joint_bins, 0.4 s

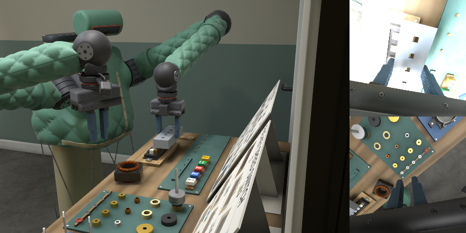R joints 134 77 -116 100 -78 105 -141, 658 -622 198, 0 0 -100, -29 -96 0, 18. L joints 119 5 -107 103 -65 71 13, 604 -231 74, 2 0 -100, 97 23 1, 54. Torso joints 485. Camera 1260 -1221 491, -51 81 -29, 85 53 -1

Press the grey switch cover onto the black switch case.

128 128 128 128 128 128 128 42 130 121 126 136 125 119 141 94 129
